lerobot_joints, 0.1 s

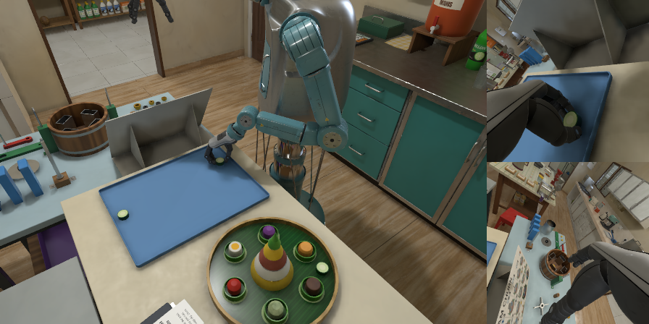R joints 106 2 -66 80 60 -106 69, 504 35 479, 0 0 -100, 100 0 0, 96, tips 15 -12 123, 21 106 124, 4 106 125. L joints -24 13 -12 129 -6 -63 19, 303 205 20, 0 0 -100, -100 1 0, 27, tips 15 -27 124, 21 -69 125, 4 -69 125. Torso joints 376. Base. Camera 240 1146 813, -2 -76 -65, -100 3 0
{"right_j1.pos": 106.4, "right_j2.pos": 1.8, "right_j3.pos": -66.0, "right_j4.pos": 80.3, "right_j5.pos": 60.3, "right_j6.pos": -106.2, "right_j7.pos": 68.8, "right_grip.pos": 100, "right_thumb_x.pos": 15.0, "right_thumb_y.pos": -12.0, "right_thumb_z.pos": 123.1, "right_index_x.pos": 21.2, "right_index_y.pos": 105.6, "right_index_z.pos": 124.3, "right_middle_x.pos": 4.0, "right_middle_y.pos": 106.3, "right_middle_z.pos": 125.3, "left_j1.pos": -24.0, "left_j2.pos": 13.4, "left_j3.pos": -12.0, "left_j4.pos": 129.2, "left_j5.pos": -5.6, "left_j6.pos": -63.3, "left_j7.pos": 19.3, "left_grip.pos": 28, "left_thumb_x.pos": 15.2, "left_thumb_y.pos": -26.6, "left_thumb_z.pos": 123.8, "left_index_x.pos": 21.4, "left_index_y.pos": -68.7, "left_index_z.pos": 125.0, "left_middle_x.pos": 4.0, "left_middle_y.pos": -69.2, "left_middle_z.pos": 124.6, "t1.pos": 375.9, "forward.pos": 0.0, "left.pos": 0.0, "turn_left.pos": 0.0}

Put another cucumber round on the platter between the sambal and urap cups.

{"right_j1.pos": 106.4, "right_j2.pos": 1.8, "right_j3.pos": -66.0, "right_j4.pos": 80.3, "right_j5.pos": 60.3, "right_j6.pos": -106.2, "right_j7.pos": 68.8, "right_grip.pos": 100, "right_thumb_x.pos": 15.0, "right_thumb_y.pos": -12.0, "right_thumb_z.pos": 123.1, "right_index_x.pos": 21.2, "right_index_y.pos": 105.6, "right_index_z.pos": 124.3, "right_middle_x.pos": 4.0, "right_middle_y.pos": 106.3, "right_middle_z.pos": 125.3, "left_j1.pos": -22.5, "left_j2.pos": 14.5, "left_j3.pos": -9.7, "left_j4.pos": 132.9, "left_j5.pos": -3.1, "left_j6.pos": -68.3, "left_j7.pos": 19.2, "left_grip.pos": 13, "left_thumb_x.pos": 15.9, "left_thumb_y.pos": -34.2, "left_thumb_z.pos": 122.3, "left_index_x.pos": 20.7, "left_index_y.pos": -62.4, "left_index_z.pos": 123.9, "left_middle_x.pos": 4.0, "left_middle_y.pos": -66.2, "left_middle_z.pos": 124.6, "t1.pos": 375.9, "forward.pos": 0.0, "left.pos": 0.0, "turn_left.pos": 0.0}
